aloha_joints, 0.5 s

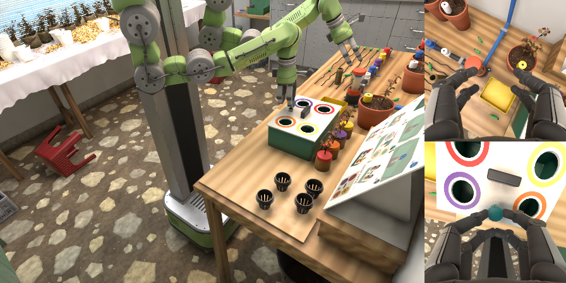R joints -46 -5 83 30 129 132 -108, 418 138 157, 7 1 -100, 26 -96 1, 19, tips 18 -17 145, 18 18 145, -18 3 140, -18 -6 141. L joints 26 -19 84 61 143 113 -127, 549 427 252, 49 24 -84, 44 -90 0, 61, tips 19 39 147, 18 -39 147, -18 -39 147, -18 39 147. Torso joints 728. Base. Camera 803 -691 707, -55 55 -63, 76 63 -11
[0.456, -0.327, 1.458, 1.063, 2.495, 1.978, -2.217, 0.49, 0.019, 0.039, 0.147, 0.018, -0.039, 0.147, -0.018, -0.039, 0.147, -0.018, 0.039, 0.147, -0.805, -0.081, 1.452, 0.517, 2.252, 2.310, -1.893, 0.15, 0.018, -0.017, 0.145, 0.018, 0.018, 0.145, -0.018, 0.003, 0.140, -0.018, -0.006, 0.141, 0.728, 0.000, 0.000, 0.000]

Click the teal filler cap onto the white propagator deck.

[0.456, -0.327, 1.459, 1.063, 2.495, 1.978, -2.217, 0.49, 0.019, 0.038, 0.147, 0.018, -0.039, 0.147, -0.018, -0.039, 0.147, -0.018, 0.039, 0.147, -0.801, -0.092, 1.433, 0.538, 2.275, 2.286, -1.878, 0.04, 0.018, 0.019, 0.122, 0.018, -0.032, 0.107, -0.018, -0.030, 0.113, -0.018, 0.030, 0.112, 0.728, 0.000, 0.000, 0.000]
